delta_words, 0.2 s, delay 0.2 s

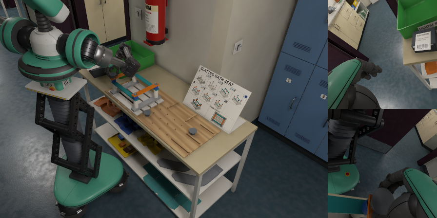R -345 1047 1601, 0 100 0, -95 0 -32, 29, tips 15 23 124, 24 69 125, 6 66 123, -9 40 59, -21 40 54. L -822 889 1701, 0 100 -1, -34 -1 -94, 96, tips 15 12 123, 21 -106 124, 4 -106 125, -13 -107 122, -28 -104 102. Base. Camera 1220, 1 65 76, 100 -2 0

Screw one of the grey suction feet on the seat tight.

R left 1 up 1 near 1 cw 52 close 15t502519496i499493499m500496499r499501498l500501499 L near 1 tipaway 0 B500500500
